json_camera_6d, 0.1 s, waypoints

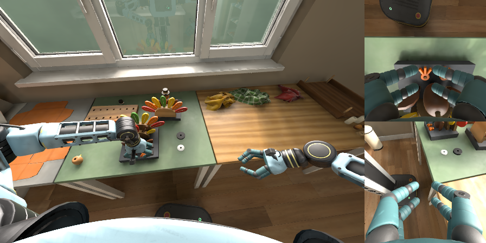R 255 178 497, -72 36 59, 11 -79 61, 23, tips 19 -20 131, 19 20 131, -19 20 131, -19 -20 131. L -201 166 605, -1 63 77, -99 8 -8, 23, tips 19 19 109, 19 -19 109, -19 -20 109, -19 19 109. Base. Camera 634, 0 -63 -78
{"right": {"position": [0.255, 0.178, 0.497], "rotation": [-0.684, -0.500, -0.531, 0.106, -0.788, 0.606], "gripper": 0.023, "thumb": [0.019, -0.020, 0.131], "index": [0.019, 0.020, 0.131], "middle": [-0.019, 0.020, 0.131], "ring": [-0.019, -0.020, 0.131]}, "left": {"position": [-0.201, 0.166, 0.605], "rotation": [0.113, 0.770, -0.628, -0.994, 0.083, -0.076], "gripper": 0.023, "thumb": [0.019, 0.019, 0.109], "index": [0.019, -0.019, 0.109], "middle": [-0.019, -0.020, 0.109], "ring": [-0.019, 0.019, 0.109]}, "base": [0.000, 0.000, 0.000]}

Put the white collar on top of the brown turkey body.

{"right": {"position": [0.255, 0.178, 0.497], "rotation": [-0.684, -0.499, -0.531, 0.103, -0.788, 0.607], "gripper": 0.023, "thumb": [0.019, -0.020, 0.131], "index": [0.019, 0.021, 0.131], "middle": [-0.019, 0.019, 0.131], "ring": [-0.019, -0.019, 0.131]}, "left": {"position": [-0.201, 0.161, 0.598], "rotation": [0.121, 0.769, -0.627, -0.993, 0.096, -0.074], "gripper": 0.031, "thumb": [0.019, 0.025, 0.110], "index": [0.019, -0.025, 0.110], "middle": [-0.019, -0.026, 0.110], "ring": [-0.019, 0.025, 0.110]}, "base": [0.000, 0.000, 0.000]}
